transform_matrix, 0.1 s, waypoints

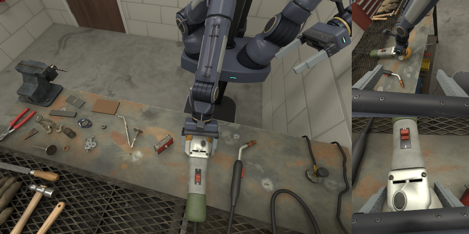R 629 -40 935, 57 9 -82, 15 -99 0, 96. L 389 163 1188, 41 -66 -63, -90 -20 -38, 110. Camera 866 -49 1549, -49 -15 -86, -26 97 -2
right matrix: 0.809 0.153 0.568 0.629 0.125 -0.988 0.088 -0.040 0.575 0.000 -0.818 0.935; gripper: 0.096
left matrix: -0.133 -0.903 0.410 0.389 -0.721 -0.196 -0.664 0.163 0.680 -0.384 -0.625 1.188; gripper: 0.110

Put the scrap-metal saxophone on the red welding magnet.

right matrix: 0.813 0.146 0.564 0.621 0.119 -0.989 0.085 -0.041 0.570 -0.002 -0.822 0.947
left matrix: -0.133 -0.902 0.410 0.390 -0.722 -0.195 -0.664 0.163 0.679 -0.385 -0.625 1.188
